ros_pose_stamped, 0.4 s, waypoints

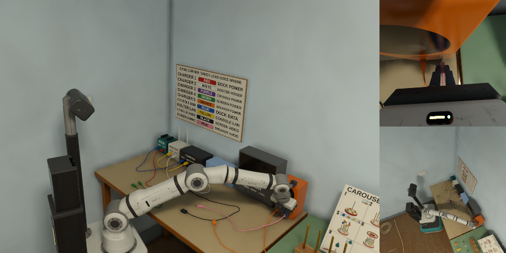R 790 -304 44, 41 11 -91, 27 -96 0, 11. Base. Camera -265 -1194 970, 46 81 -36, 87 -49 3
pose: {position: {x: 0.7901, y: -0.3043, z: 0.0439}, orientation: {x: -0.968, y: -0.132, z: -0.213, w: 0.027}}
gripper: {position: 0.0107}
base: {forward: 0.0000, left: 0.0000, turn_left: 0.000}

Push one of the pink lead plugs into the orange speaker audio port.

pose: {position: {x: 0.8015, y: -0.3019, z: 0.0445}, orientation: {x: -0.967, y: -0.131, z: -0.216, w: 0.026}}
gripper: {position: 0.0000}
